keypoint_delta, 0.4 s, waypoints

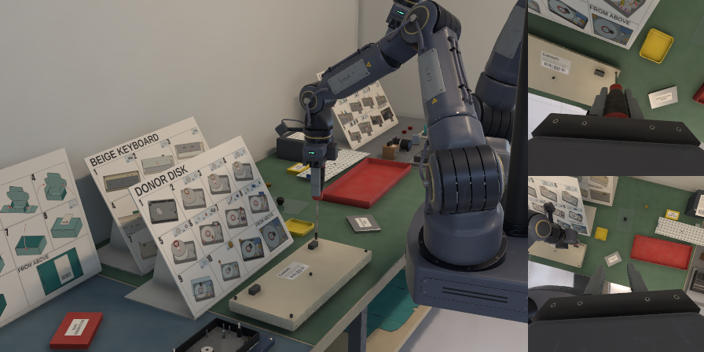R 287 291 1705, -38 92 10, 23 -1 97, 38. L 115 587 1533, 0 100 0, 30 0 96, 29. Base. Camera 754, -1 34 94, 100 2 0

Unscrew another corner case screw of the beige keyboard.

R500500500 L499502503473499469528499531
